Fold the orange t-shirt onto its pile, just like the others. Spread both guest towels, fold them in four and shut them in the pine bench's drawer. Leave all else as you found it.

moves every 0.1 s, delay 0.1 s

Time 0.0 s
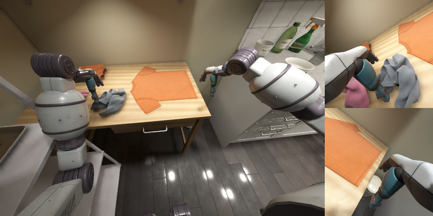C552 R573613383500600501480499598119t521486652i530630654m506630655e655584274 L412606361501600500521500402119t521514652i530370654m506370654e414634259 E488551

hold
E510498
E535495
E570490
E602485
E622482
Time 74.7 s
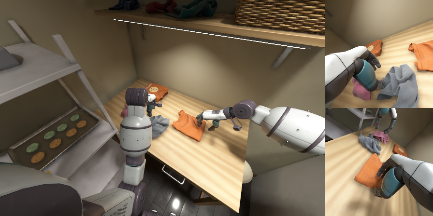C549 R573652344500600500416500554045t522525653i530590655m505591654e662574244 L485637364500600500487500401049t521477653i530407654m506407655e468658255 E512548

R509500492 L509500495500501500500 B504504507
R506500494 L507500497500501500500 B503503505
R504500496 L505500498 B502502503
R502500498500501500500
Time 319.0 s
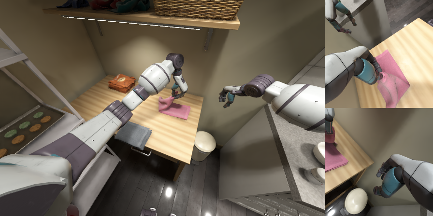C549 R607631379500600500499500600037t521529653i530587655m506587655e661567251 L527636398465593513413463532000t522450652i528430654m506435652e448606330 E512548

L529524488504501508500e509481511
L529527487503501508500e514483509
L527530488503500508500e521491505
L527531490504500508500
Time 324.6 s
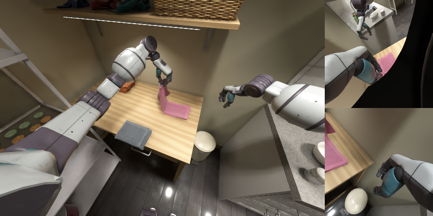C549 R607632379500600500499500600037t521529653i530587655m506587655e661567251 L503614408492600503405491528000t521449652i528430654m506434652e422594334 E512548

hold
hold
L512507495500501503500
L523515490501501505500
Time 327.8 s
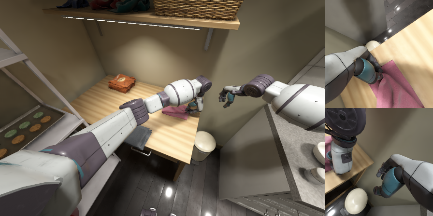C549 R607632379500600500499500600037t521529653i530587655m506587655e661567251 L552662387443579522426439529000t522449652i530431655m507436653e469602331 E512548

L503499499t500505500i500498499m499493501
L503498499500500501500t499505501i500499500m500495502
L504497499t499509501i500495500m500492502
L504497499500500502500t500506501i500497500m500497501
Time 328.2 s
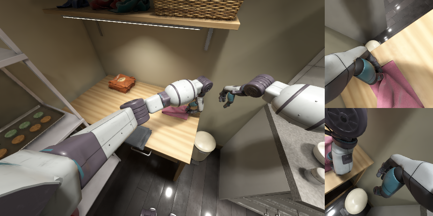C549 R607631379500600500500500600037t521529653i530587655m506587655e661567251 L553661386442578523427438528001t522452652i530430654m506431654e470601331 E512548

L504497498t500506500i500495500m500495500
L504496498501500501500t500501500i500499500m500499500
L504493498500500498500t500503500i500496500m500496500
L505488498499499496500t500501500i500498500m500498500
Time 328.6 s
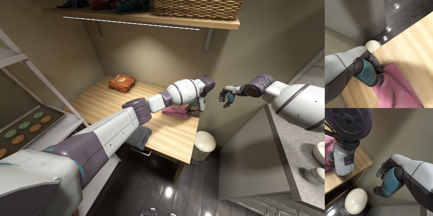C549 R607631379500600500499500600037t521529653i530587655m506587655e661567251 L554660386441577523428436528012t521459653i530426654m506426655e472600331 E512548

L506484498498498495500t500505500i500495500m500495500
L507481498498498495500t500502500i500499500m500499500
L506480498498498495500t500504500i500496500m500496500
L504480498498498494500t500501500i500498500m500499500
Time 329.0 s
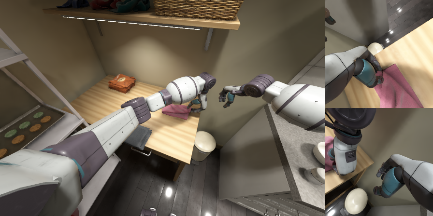C549 R607631379500600500499500600037t521529653i530587655m506587655e661567251 L557654385445581521424441528020t521462653i530422654m506422655e471600331 E512548

L500483501498496492500t500505500i500495500m500495500
L495485504498494490500
L491486507498492489500
L487486510498492489500
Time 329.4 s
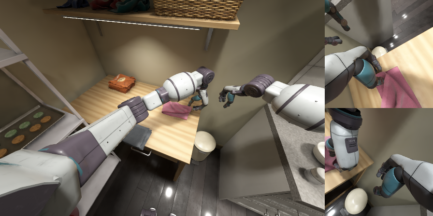C549 R607632379500600500499500600037t521529653i530587655m506587655e661567251 L558648385452586517418449526026t521465653i530418654m506418655e467600332 E512548

L484486513498492489500t500501500i500499500m500499500
L481487515498492490500
L477489518498492490500
L475488521498492489500t501501500i500499500m500499500
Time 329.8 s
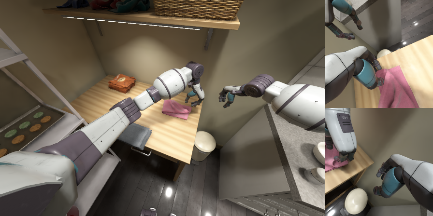C549 R607631379500600500499500600037t521529653i530587655m506587655e661567251 L552642389465593509408464516031t521468653i530416654m506416655e457603332 E512548

L470489524499492489500
L468490526499492489500e469502499
L464491528499492489500t500501500
L461491530498492489500
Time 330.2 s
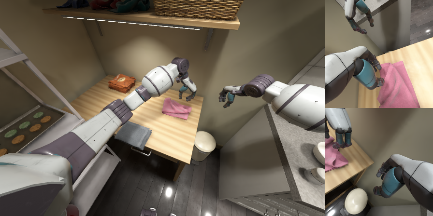C549 R607631379500600500499500600037t521529653i530587655m506587655e661567251 L543638397478597505403477508032t522468653i530416654m506415655e445605331 E512548

L458492532498492489500
L459493531498493490500
L473496521499495494500
L489499508500498498500
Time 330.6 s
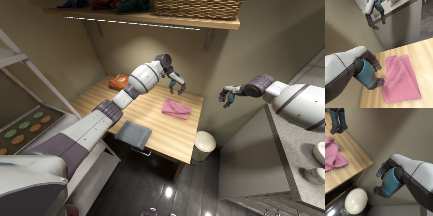C549 R607631379500600500499500600037t521529653i530587655m506587655e661567251 L526634410495600500400495496033t521469653i530415654m506415655e434605330 E512548

L501500500
hold
hold
hold
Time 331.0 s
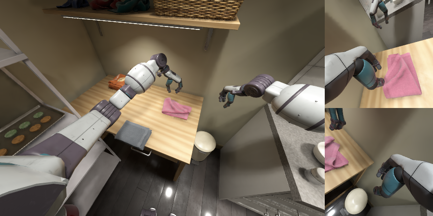C549 R607631379500600500499500600037t521529653i530587655m506587655e661567251 L523634412497600500400497494033t521469653i530415654m506415655e432605329 E512548

L502509504500494501500t500499500
L505517508500488502500i500501500m500502500
L507523509499485503500t500498500
L507522509499485503500t500494499i500504499m500503499
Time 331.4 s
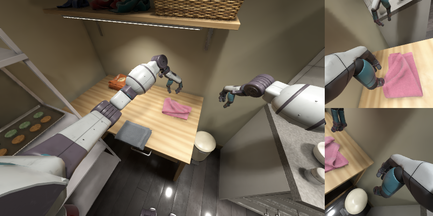C549 R607631379500600500499500600037t521529653i530587655m506587655e661567251 L524637414495600499401495486032t522469653i530416654m506416655e433606329 E512548

L506522509499485503500t500498500i500502500m500501500
L506522509500484503500t500497500i500502500m500502500
L506522510500484503500t500502501i500499501
L506522509500485503500m500501500
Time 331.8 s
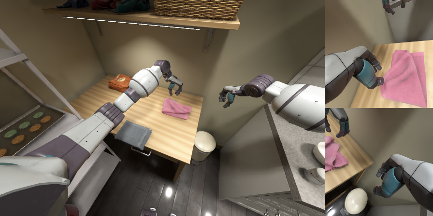C549 R607631379500600500500500600037t521529653i530587655m506587655e661567251 L527645418492600495407491466027t522465653i530418654m506418655e437608328 E512548

L506522509500485503500t500497499i500502499m500502499
L505521509500486502500t500499500i500502500m500501500
L504513506500490501500t500497500i500502500
Lt500495499i500503500m500501500
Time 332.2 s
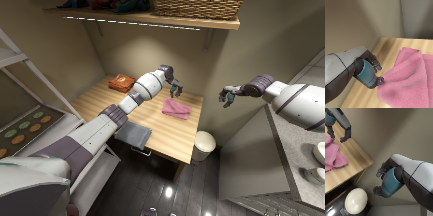C549 R607631379500600500500500600037t521529653i530587655m506587655e661567251 L528653421489599493415487449025t522465653i530419654m506420654e441610327 E512548

L500500500t499500500i500501500m500499500
Lt500502500m500499500
Li500499500m500499500
hold
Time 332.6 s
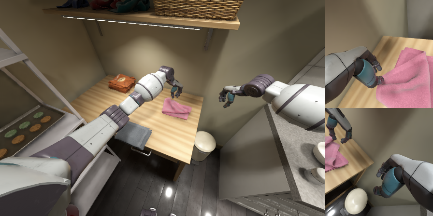C549 R607631379500600500500500600037t521529653i530587655m506587655e661567251 L529656422489599492418486444021t521462653i530421654m506420654e442611327 E512548

L500501500
L500509500499499502500
L500518500498498504500t500499500m500501500
L501521500497498504500t500497500i500501500
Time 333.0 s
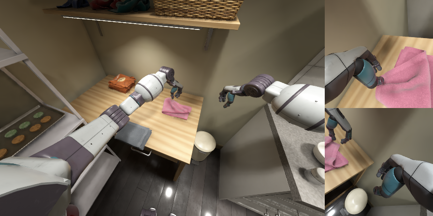C549 R607631379500600500499500600037t521529653i530587655m506587655e661567251 L529658422488599491419485443024t522464653i530420654m506419654e442611327 E512548

L501517500498498504500t500499500i500500501
L501513500t500498500i500502500
L500511500t500501500i500499500
L500509500500500500500i500500499
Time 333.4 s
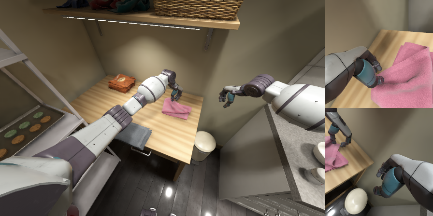C549 R607631379500600500500500600037t521529653i530587655m506587655e661567251 L529665422483598488421480442021t522462653i530421655m506420654e446611327 E512548

L500506500i500499500
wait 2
L499502500
Li500501500m500501500
Lt500498500
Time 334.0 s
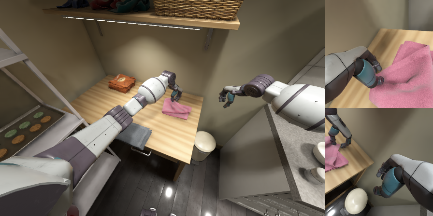C549 R607631379500600500499500600037t521529653i530587655m506587655e661567251 L529666422484598488421480442022t522463653i530421654m506421654e447612327 E512548

Lt500494499i500503499m500502499
Lt501488497i500507498m500503499
L499502499t501487497i500508498m500504499
Lt502483494i500511496m500506498
L499501500t502483494i500511496m500507498
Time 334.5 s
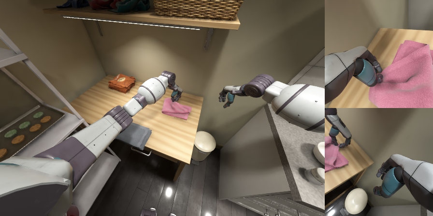C549 R607631379500600500499500600037t521529653i530587655m506587655e661567251 L529667421483598488421480442004t522452650i530429652m506424653e446612326 E512548

hold
L499501500500500499500i500508498m500504499
Lt501491497
Lt502490496i499510497m500503500
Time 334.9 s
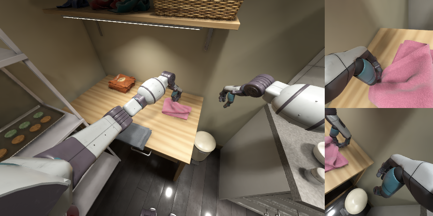C549 R607631379500600500499500600037t521529653i530587655m506587655e661567251 L529667422484598488421480442000t522445648i530432652m506431651e446612326 E512548

L500500499
L500501499t502489496i499511496m500502500
Lm500502500
L499501500t502487496i500512496
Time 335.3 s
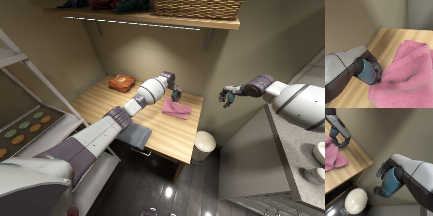C549 R607631379500600500500500600037t521529653i530587655m506587655e661567251 L529667421484598488421480442000t522445648i530432652m506433651e446612326 E512548

Lt503486494i500513495m500503499
L499501500501500500500t503485494i499514495
Lm500503499
Lt503485494
Li500515494m501503499
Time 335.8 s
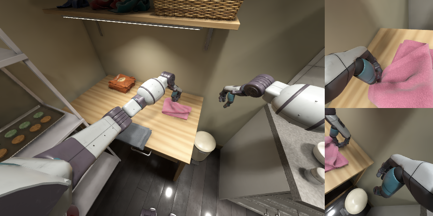C549 R607631379500600500499500600037t521529653i530587655m506587655e661567251 L529667421484598489421481442000t521444649i529432653m506435651e445613326 E512548

Lt503484493
hold
L500501499
L503496498499501501500
L505491497498502502500
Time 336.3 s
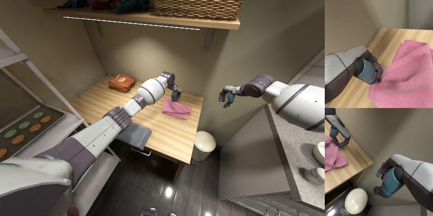C549 R607632379500600500499500600037t521529653i530587655m506587655e661567251 L529667421484598489421481442000t521444649i530433653m507436651e445613326 E512548

L508486497498503502500
L507485497498504503500
L507485496498504503500
L507486497498503503500t503483493
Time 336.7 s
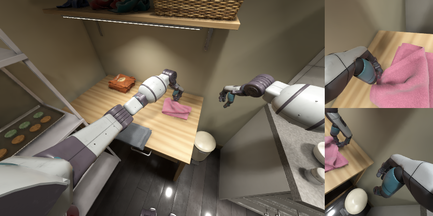C549 R607631379500600500500500600037t521529653i530587655m506587655e661567251 L531663420481597487419477445000t521444649i530433653m507436651e448610327 E512548

L505492498t500509504i500497501m499495503
Lt500505504i500501501m499499503
L500500500
Lt500499501i500503501m500503501
